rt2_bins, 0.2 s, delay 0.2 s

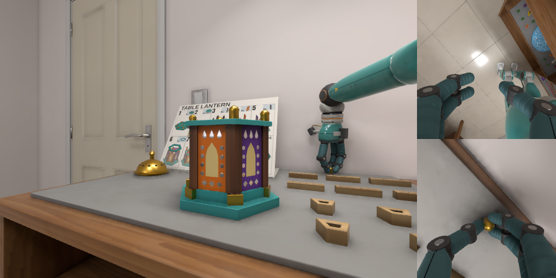R 560 -648 28, 10 -9 -99, -3 -100 9, 4, tips 0 -11 145, 12 11 146, -12 10 146. L 327 323 235, 0 0 -100, 0 -100 0, 35, tips 0 27 145, 12 -25 146, -12 -25 146. Base. Head -25 0. Camera 180 -38 123, 91 -42 0, -42 -91 0

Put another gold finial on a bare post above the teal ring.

0 124 153 145 128 128 132 255 128 128 128 128 128 128 128 128 128 128 128 128 128 128 128 183 128 128 128 128 128 128 128 128 128 128 128 128 128 128
